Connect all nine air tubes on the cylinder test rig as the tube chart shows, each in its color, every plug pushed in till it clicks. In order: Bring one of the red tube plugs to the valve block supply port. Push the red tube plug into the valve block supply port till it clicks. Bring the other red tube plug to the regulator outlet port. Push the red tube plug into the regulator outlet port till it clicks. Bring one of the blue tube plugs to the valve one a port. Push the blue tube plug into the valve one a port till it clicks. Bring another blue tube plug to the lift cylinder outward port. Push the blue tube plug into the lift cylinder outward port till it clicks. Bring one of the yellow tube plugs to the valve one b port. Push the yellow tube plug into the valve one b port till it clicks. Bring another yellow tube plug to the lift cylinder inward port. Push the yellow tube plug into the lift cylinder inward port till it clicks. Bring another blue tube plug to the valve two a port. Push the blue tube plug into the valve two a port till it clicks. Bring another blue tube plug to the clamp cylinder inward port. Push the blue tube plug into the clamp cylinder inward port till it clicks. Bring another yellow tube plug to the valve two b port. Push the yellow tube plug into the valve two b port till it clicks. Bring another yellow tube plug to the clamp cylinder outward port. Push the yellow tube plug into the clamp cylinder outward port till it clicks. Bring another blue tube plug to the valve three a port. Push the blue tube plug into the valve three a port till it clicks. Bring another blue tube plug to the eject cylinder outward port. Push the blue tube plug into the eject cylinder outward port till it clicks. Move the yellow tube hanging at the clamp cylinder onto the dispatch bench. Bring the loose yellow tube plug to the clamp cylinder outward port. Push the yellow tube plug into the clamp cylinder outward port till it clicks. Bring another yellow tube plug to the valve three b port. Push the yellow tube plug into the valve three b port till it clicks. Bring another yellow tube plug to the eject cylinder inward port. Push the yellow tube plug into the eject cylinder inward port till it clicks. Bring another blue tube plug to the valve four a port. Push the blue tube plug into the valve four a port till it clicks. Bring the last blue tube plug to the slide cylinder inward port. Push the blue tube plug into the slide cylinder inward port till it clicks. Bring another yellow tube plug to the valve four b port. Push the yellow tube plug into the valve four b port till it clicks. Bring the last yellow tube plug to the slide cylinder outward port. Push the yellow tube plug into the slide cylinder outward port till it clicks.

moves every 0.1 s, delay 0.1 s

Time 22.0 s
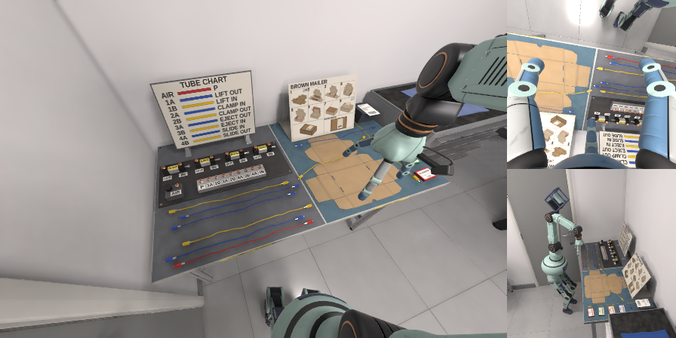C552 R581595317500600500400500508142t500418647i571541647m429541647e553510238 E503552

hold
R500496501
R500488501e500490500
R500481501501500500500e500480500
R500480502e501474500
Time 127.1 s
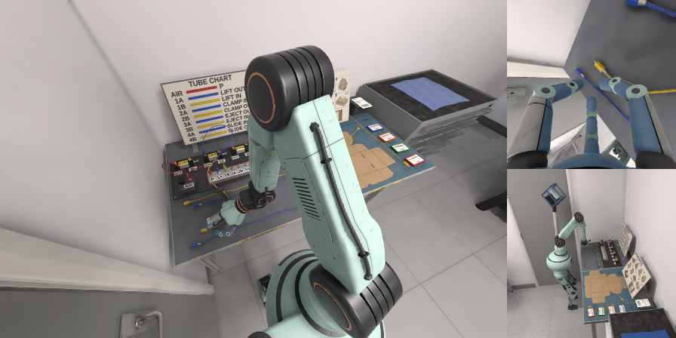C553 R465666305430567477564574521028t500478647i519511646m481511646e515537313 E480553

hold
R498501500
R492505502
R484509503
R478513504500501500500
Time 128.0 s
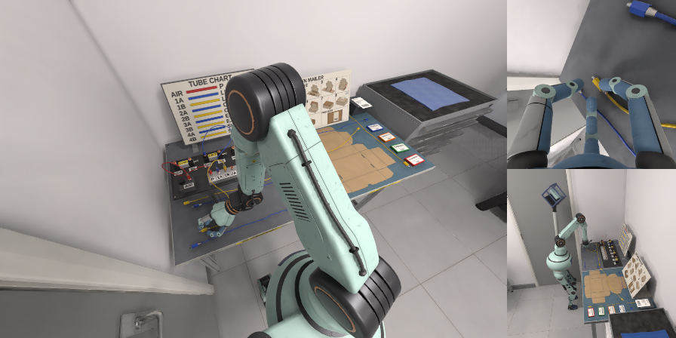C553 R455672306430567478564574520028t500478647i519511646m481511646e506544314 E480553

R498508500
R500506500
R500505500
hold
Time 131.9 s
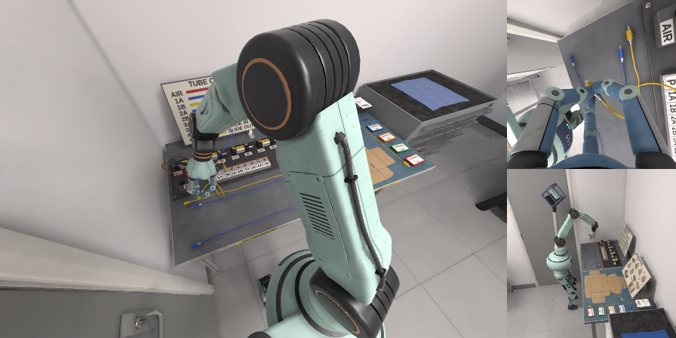C553 R455638328481592466543539582000t500497640i510503643m490502643e513528298 E480553

R501489530515473496500
R501491530515473497500
R502493530515473499500
R502494531516472501500
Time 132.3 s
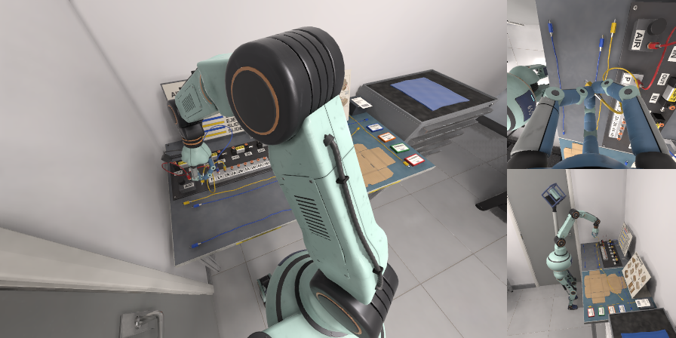C553 R456633341498599483508517598000t500497640i510503643m490502643e510529298 E480553

R503495531515473502500
R503497531515473503500
R503499532515473505500
R504500531514474507500
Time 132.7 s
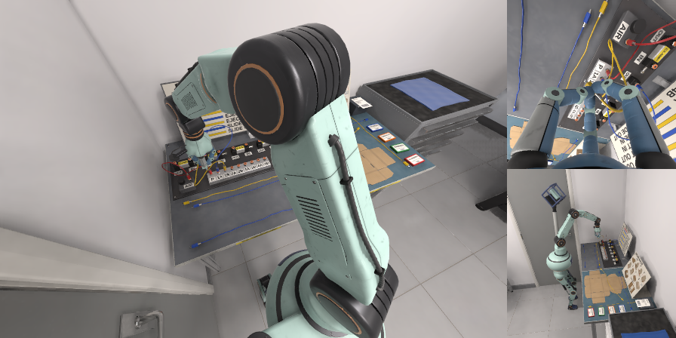C553 R457631356498600505467494594000t500497640i510503643m490502643e512528298 E480553

R505501532513473509500
R505503534512473510500
R505505533511474511500
R504506533510474512500
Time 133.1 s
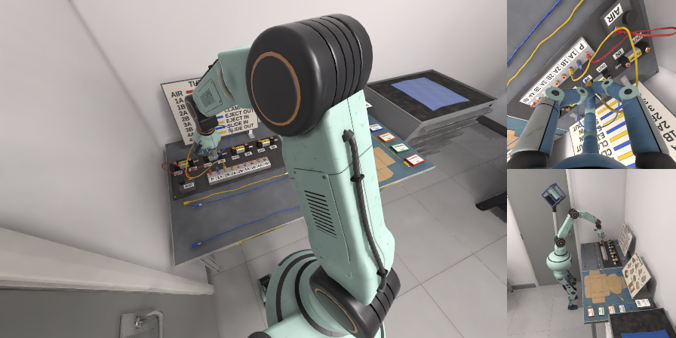C553 R459631370481596520435472571000t500497639i510503643m490502643e516527300 E480553

R505508534509473512500
R505510534507474513500
R504512534506474514500
R503514535505474516500
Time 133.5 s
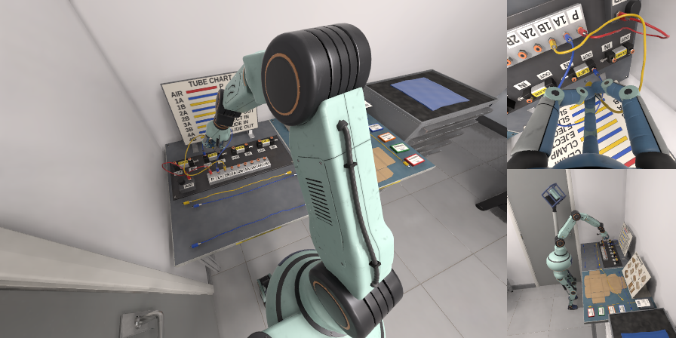C553 R460634385457588520420453537000t500497639i510503643m490502643e521531309 E480553

R502517533503473517500
R502520531502474516500
R502526527501480512500
R501530521500488508500
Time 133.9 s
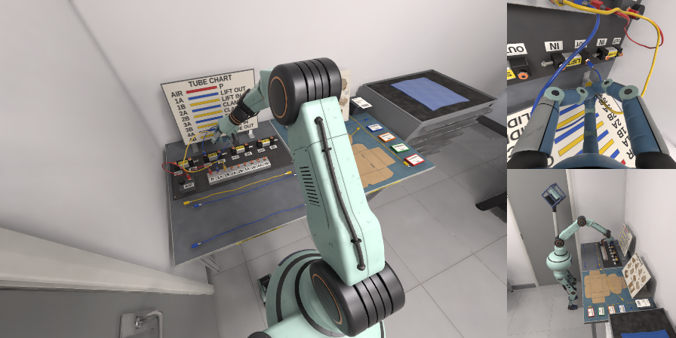C553 R461641398434575502425434503000t500497639i510503643m490502643e525548327 E480553

R500527513500494504500t500517488i467484470m533484470
R500521506
R500512501
R500506500500501501500
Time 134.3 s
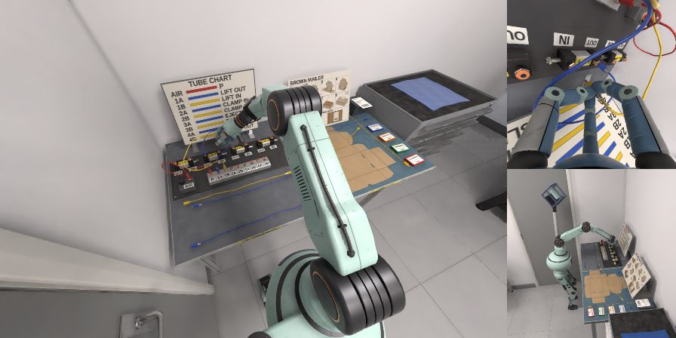C553 R461652404429570494430429494000t500497639i510503643m490502644e525563336 E480553

hold
R500501500
hold
hold
R500508500
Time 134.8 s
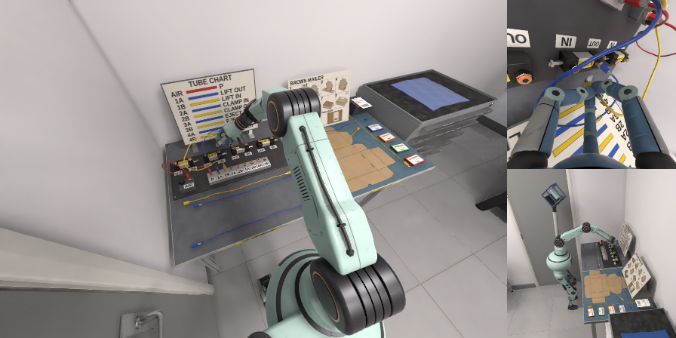C553 R461653405429570495430428495000t500497640i510503644m490502644e525564337 E480553

R501514500
R501514500
R500509500
R500508500
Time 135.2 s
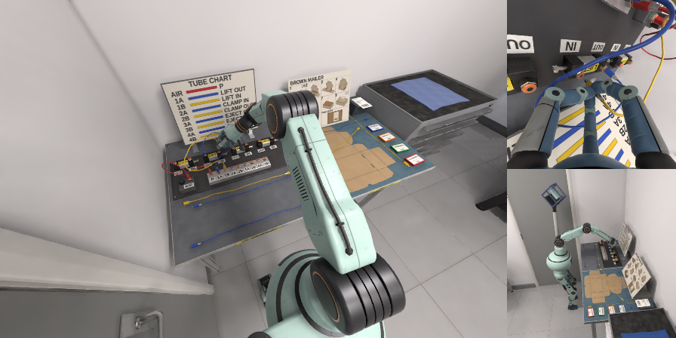C553 R462658405429570495430428495000t500497640i510503644m490502644e525566338 E480553

R500508500
R500507500
R500507500
hold
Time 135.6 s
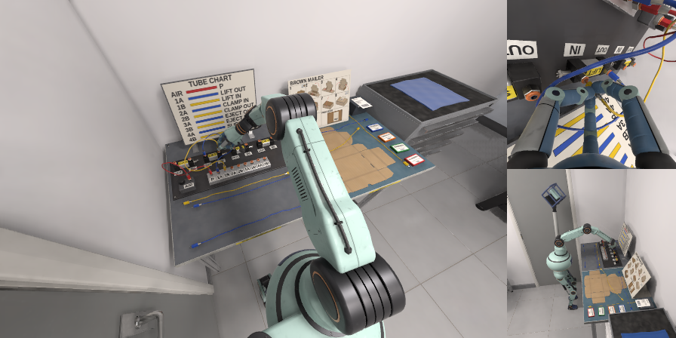C553 R462661405428570495431428495000t500498639i510503644m490503644e525568339 E480553

R500505500500500499500
hold
hold
hold
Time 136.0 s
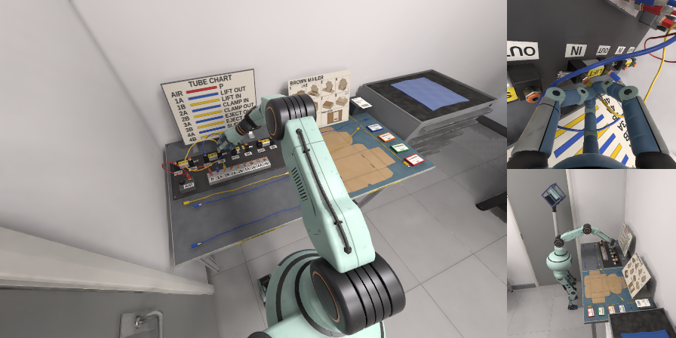C553 R462661405429570495430428495000t500498639i510503644m490503644e524569339 E480553

R499502500t500514490i469485473m531485473
R499501500500500498500t500502498i483492488m517493488
R498500499501500493500t500486505i501503500m499504500
R497499499501500487500t500481507i509508503m491508503
R496498500501500484500i510509503m490509503
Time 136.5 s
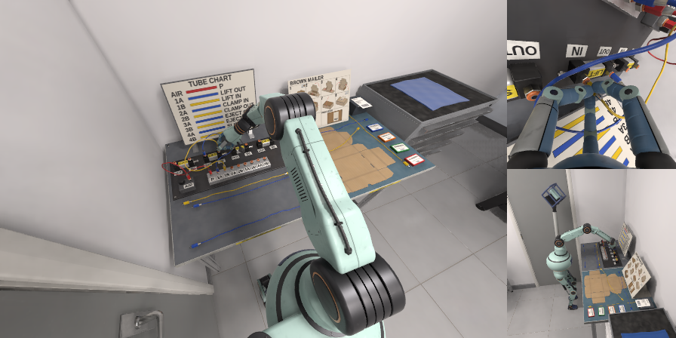C553 R461661405434575495426433495006t500491642i511504644m489504644e523568338 E480553

R496497500502500483500i510508503m490508503
R496497500502500483500i503503501m497503501
R495497499502500483500i500500501m500500501
R495498499501500483500i499499500m502498500
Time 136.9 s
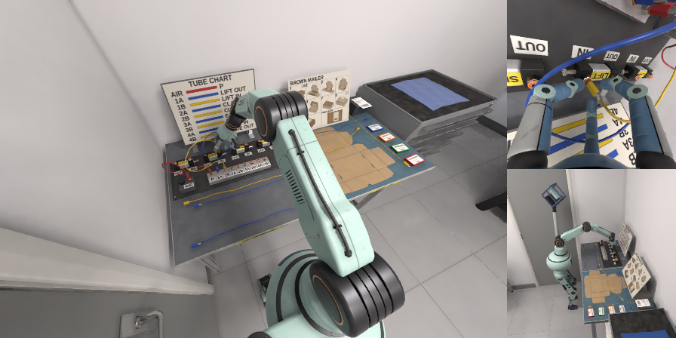C553 R460660405454589497412454493030t500479646i520512647m480512647e518565335 E480553

R496498500501500483500i499499500
R497499500502500484500
R497499499502500486500
R498499499501500491500
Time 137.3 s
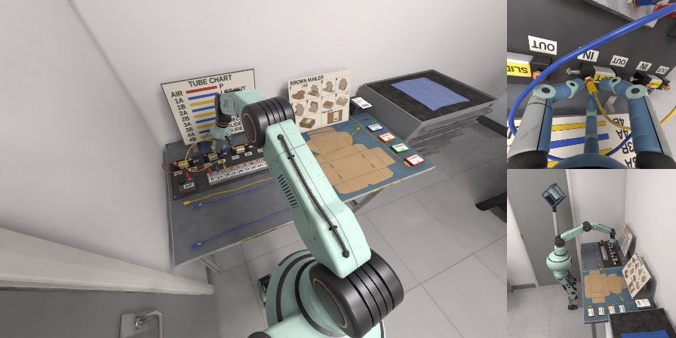C553 R460660405476597499403476493027t500479646i519511647m481511647e511568333 E480553

R499500500500500495500
R500500500500500498500
hold
hold
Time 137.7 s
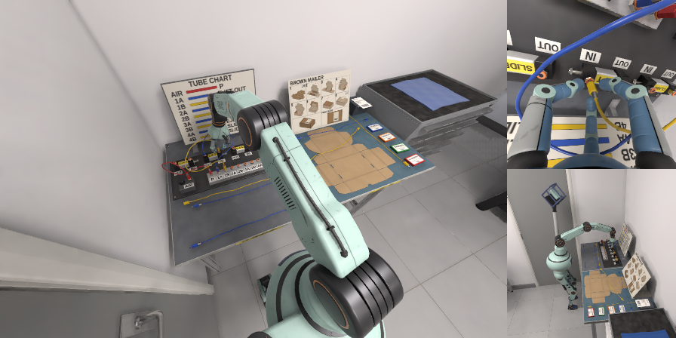C553 R459660404483598499402483493027t500479646i519511647m482511647e508570333 E480553

R499500500t500502500i497498500m503499500
R498500501t500505500i495497500m505497500
R498500500m505497500
Rt500505500i495497500m505497500
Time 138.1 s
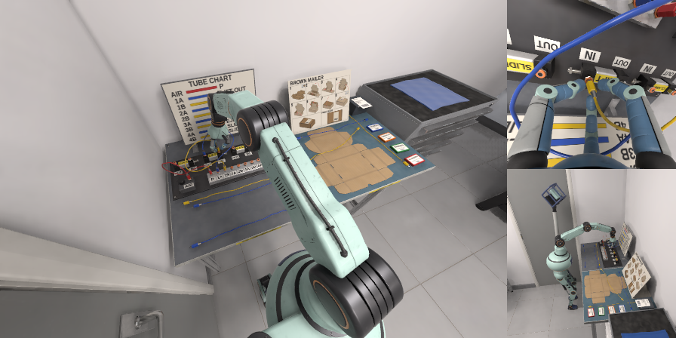C553 R459660405483598499402483493020t500482647i516509647m485509647e508570333 E480553

Rt500505500i495497499m505497499
Rt500505500i495497499m505497499
Rt500505500i495497500m505497500
Rt500506497i493496496m507496496
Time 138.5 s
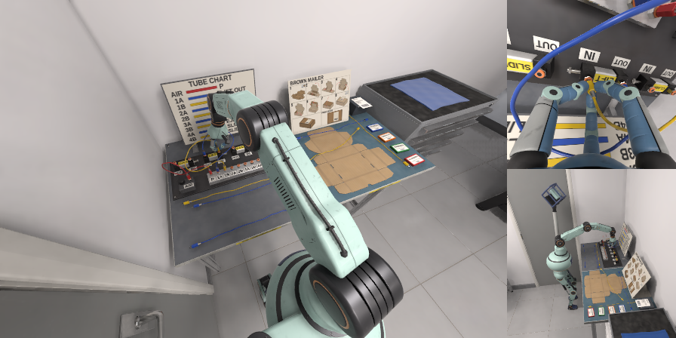C553 R459660405483598499402483493010t500487647i511507647m489506647e507570333 E480553

R501501501t500518489i478487483m522487483
R502502501t500528479i466480467m534480467
R501504501t500531477i464479464m536479463
R500507500t500529478
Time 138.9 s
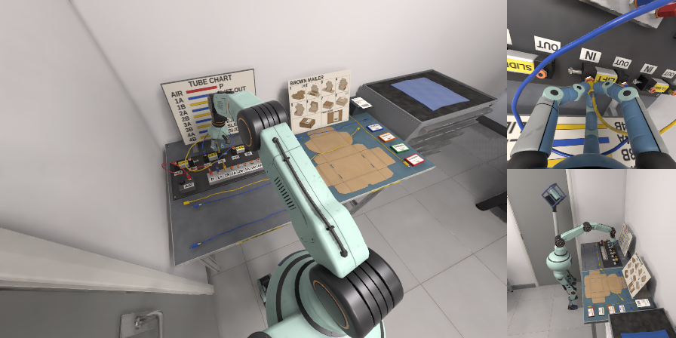C553 R459660405483598499402483493005t500490645i509506645m491505646e508570333 E480553

R500510500
R500513500t500528479
R500514500t500528480i465479466m535479465
R500513500
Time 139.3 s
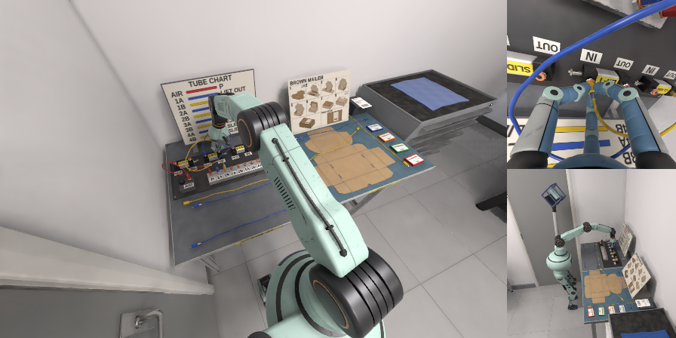C553 R459662405482598499402482493005t500490644i509506645m491506645e507571334 E480553

hold
R499512500
R499508500
R499503500
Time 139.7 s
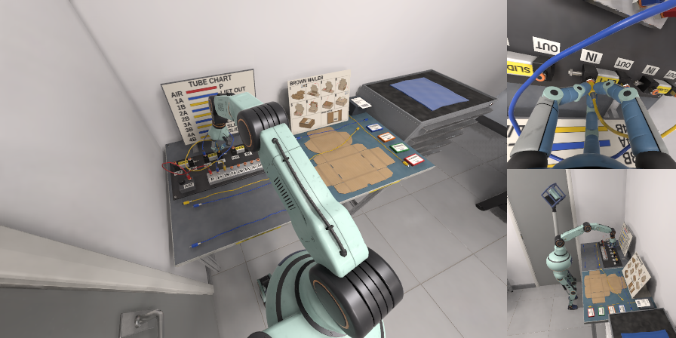C553 R459662405482598499402482493005t500490644i509506645m491506645e507571334 E480553

R499501500
R499499500
hold
R500499501
Rt500529479
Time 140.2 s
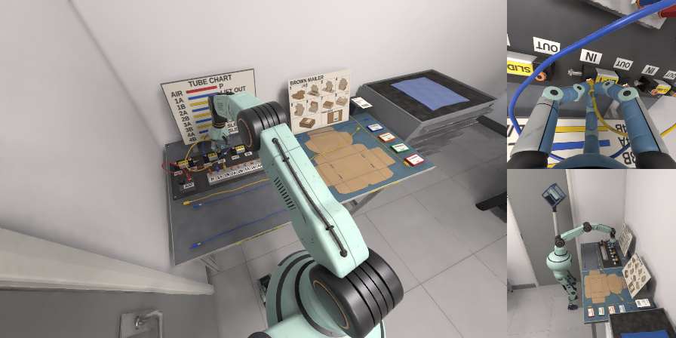C553 R459661405483598499402483493005t500490645i509506645m491505645e508571333 E480553

hold
Rt500523485i471483476m529483476
Rt500508496i489494494m511494494
R500500500t500499500i501500500m499500500
Rt500497500i502501500m498501500
Rt500496499i503502499m496502499
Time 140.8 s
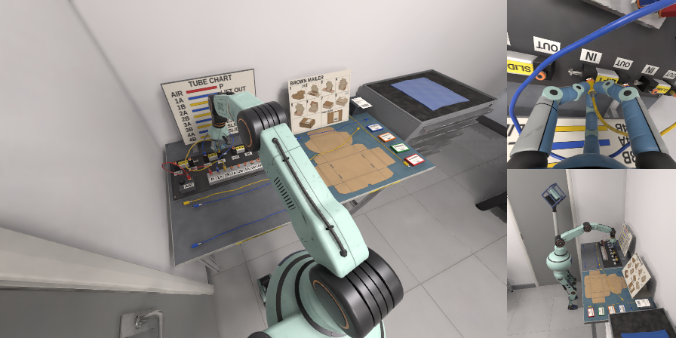C553 R459661405483598499402483493008t500488646i510506646m490506646e508571333 E480553

R500500500t500492500i507504500m492505500
R500497500i508504501
R500493500t500495501i505503501m495503501
R500489500
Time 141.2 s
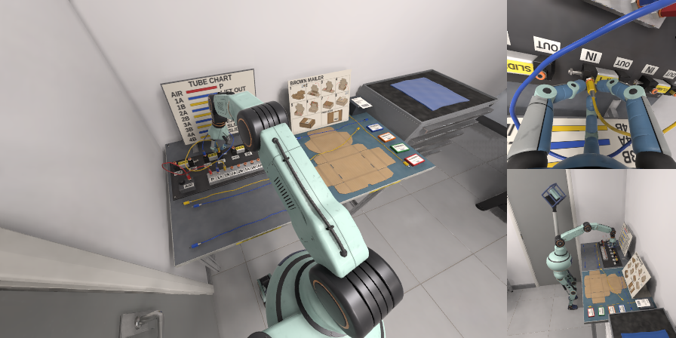C553 R459661405483598499402483493023t500481646i517510646m484510646e508570333 E480553

R500480500
R501470499
R504458498
R510451496500500498500
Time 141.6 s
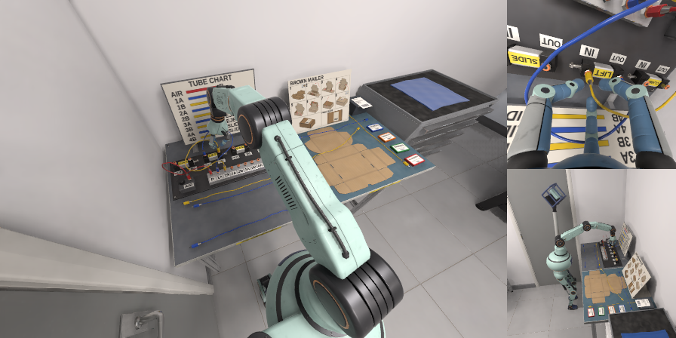C553 R459652405483598499402482493027t500479646i518511646m482511646e509566331 E480553

R523451492500498493500
R537460486501496488500
R549472482502496484500
R556485480502495481500
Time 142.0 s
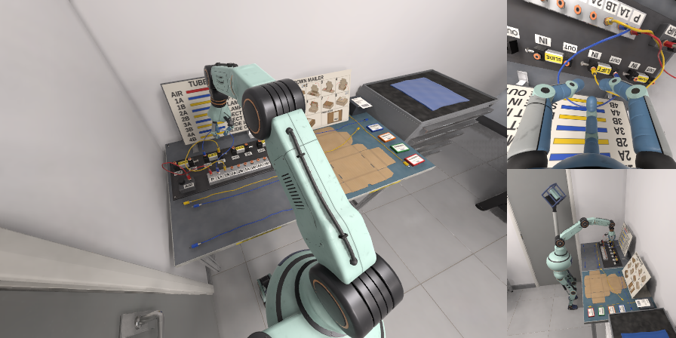C553 R469632401491600500401491490027t500479646i518511646m482511646e513553325 E480553

R558496479502495479500
R557502480503495480500
R559507479504495480500
R558512479504495480500
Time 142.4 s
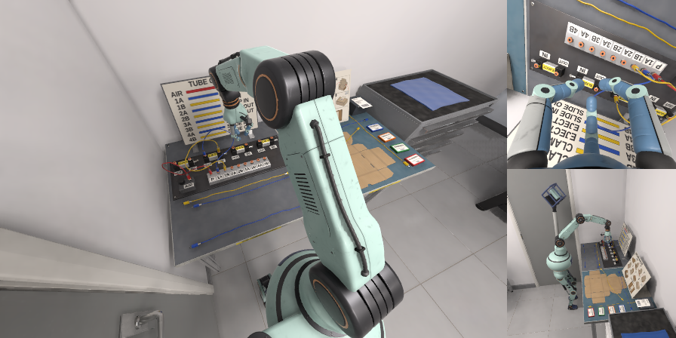C553 R494629392519598504403519483027t500479646i518511646m482511646e518539316 E480553

R557517479504495480500
R556521480504495480500
R553525481504495481500
R553531482505495482500
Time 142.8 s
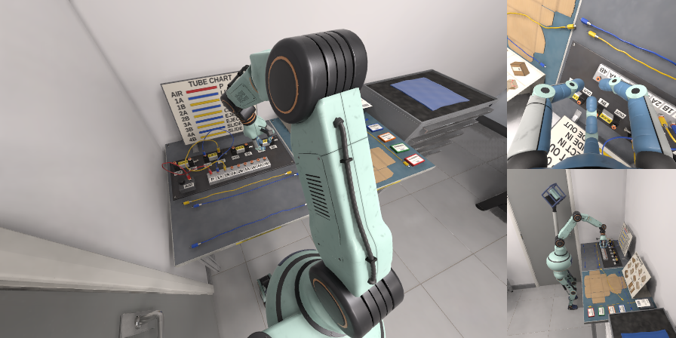C553 R519635383544589512414546478027t500479646i518511646m482511646e522532311 E480553

R549536484505495484500
R546542485505496485500
R534543489504496487500
R524542493503497489500
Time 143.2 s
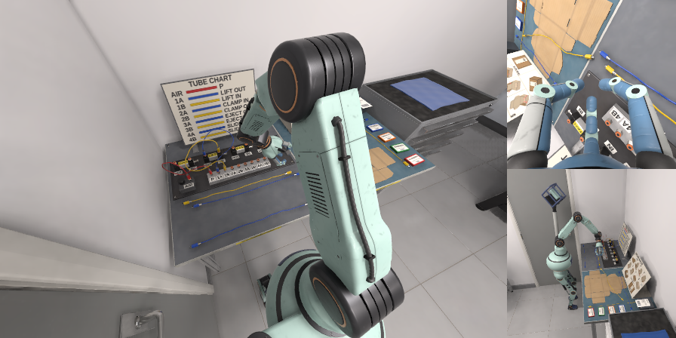C553 R541649376563575521429567477027t500479646i518511646m482511646e523535314 E480553

R515535496502498494500
R508526498501499498500
R504514499
hold
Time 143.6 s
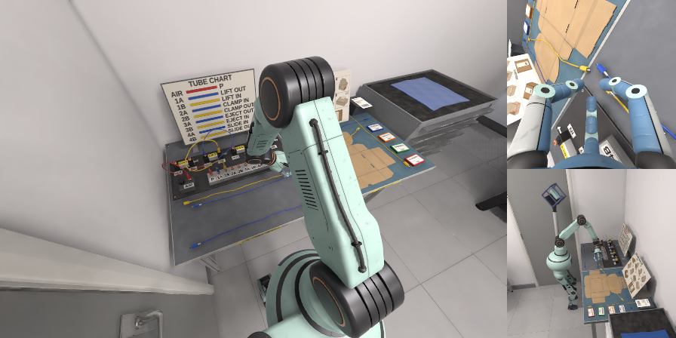C553 R548663374570567525437574477027t500479646i518511646m482511646e520544322 E480553

R500501500
hold
R500501500
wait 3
R495508493500501499500
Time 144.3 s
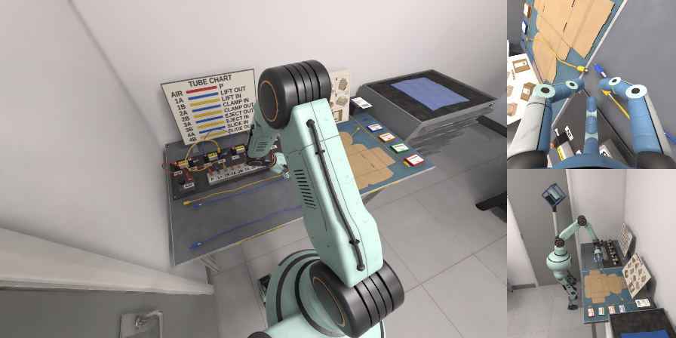C553 R549665374570567525437574477027t500479646i518511646m482511646e520545323 E480553

R491517486500503499500
R494521487
R499519493500502500500
R501514497
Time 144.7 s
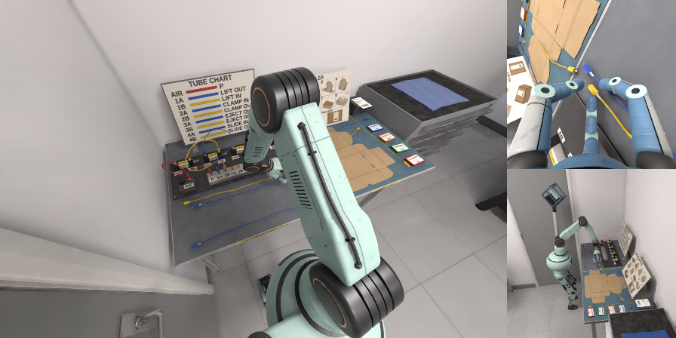C553 R547671370571566524437575479027t500479646i518511646m482511646e516550325 E480553

R501510499
R504505501
R508502503
R513500505m498502501
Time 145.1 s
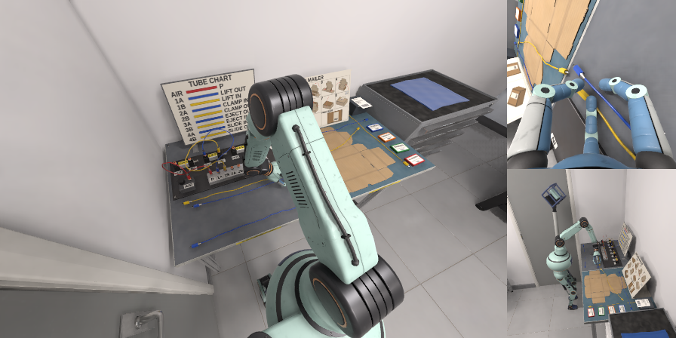C553 R547675369571566523437575479026t500479646i518511646m483509646e515553327 E480553

R518500506m496502502
R519501507
R518501507m495502502
R516501506
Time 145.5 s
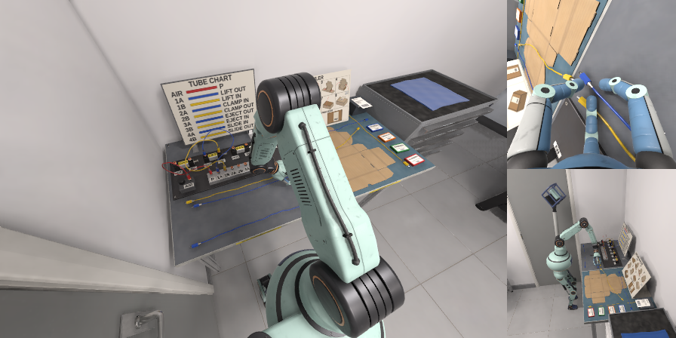C553 R553675371571567523437575479026t500479646i518511646m483510646e520552329 E480553

R515502505m494503502
R511502505m495504502
R505500503m500501500
R502502501
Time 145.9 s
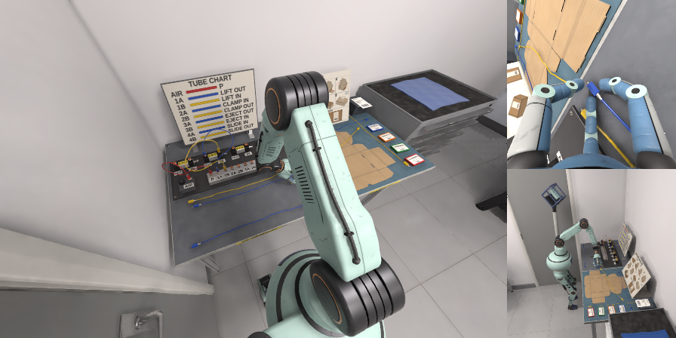C553 R559675373571567523437574479028t500479646i518511646m480511647e523553330 E480553

R500504500
hold
Ri500501501
R501502500m500503500
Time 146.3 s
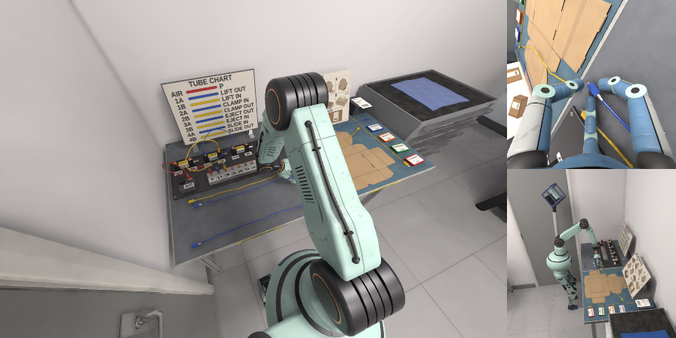C553 R559676373571566523437575479026t500479646i518509646m481509646e523553331 E480553

Ri500502501
Rm501504501
Ri501503501
Rt500507501i493498501m507499501
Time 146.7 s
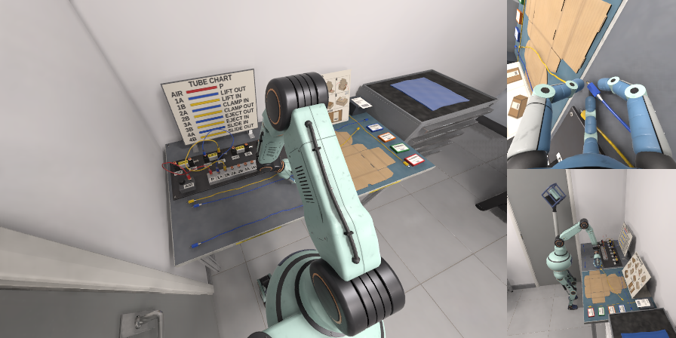C553 R560676373571567523437575479026t500479646i518509646m481509646e524553331 E480553

Rt500504499i494498498m506499498
R501503500t500516492i479490488m521490488
R500502500t500526484i468482475m533482475
Rt500528481i465481468m535481468
